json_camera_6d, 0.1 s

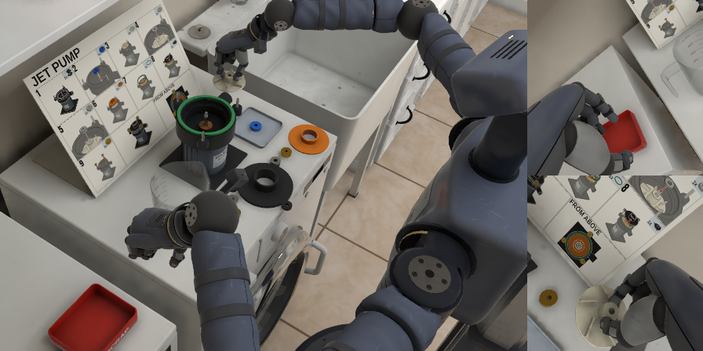R -87 -256 1492, -10 66 75, -96 -25 9, 8, tips 16 31 124, 16 62 125, 7 45 63, -10 43 56, -22 42 51. L -173 129 988, -11 65 75, 87 43 -25, 25, tips 15 -19 125, 15 -75 125, 6 -43 74, -10 -40 66, -22 -39 59. Base. Camera 1059, 11 -65 -75
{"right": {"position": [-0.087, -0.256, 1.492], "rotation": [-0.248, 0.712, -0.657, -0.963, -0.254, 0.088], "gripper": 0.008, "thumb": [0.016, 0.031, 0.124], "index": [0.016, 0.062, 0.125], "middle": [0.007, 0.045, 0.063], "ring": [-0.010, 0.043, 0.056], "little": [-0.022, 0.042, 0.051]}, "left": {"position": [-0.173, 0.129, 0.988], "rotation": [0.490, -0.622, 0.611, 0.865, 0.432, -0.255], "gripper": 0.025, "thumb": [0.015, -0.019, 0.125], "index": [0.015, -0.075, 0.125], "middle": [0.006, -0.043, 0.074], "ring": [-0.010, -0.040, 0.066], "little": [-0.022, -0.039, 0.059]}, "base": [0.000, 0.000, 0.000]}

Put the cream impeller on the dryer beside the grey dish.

{"right": {"position": [-0.089, -0.235, 1.533], "rotation": [-0.249, 0.712, -0.657, -0.963, -0.256, 0.087], "gripper": 0.000, "thumb": [0.018, 0.052, 0.117], "index": [0.019, 0.043, 0.118], "middle": [0.007, 0.045, 0.063], "ring": [-0.010, 0.042, 0.056], "little": [-0.021, 0.042, 0.051]}, "left": {"position": [-0.173, 0.129, 0.989], "rotation": [0.490, -0.622, 0.611, 0.865, 0.432, -0.255], "gripper": 0.025, "thumb": [0.014, -0.019, 0.124], "index": [0.016, -0.075, 0.125], "middle": [0.006, -0.043, 0.075], "ring": [-0.010, -0.040, 0.066], "little": [-0.021, -0.039, 0.060]}, "base": [0.000, 0.000, 0.000]}
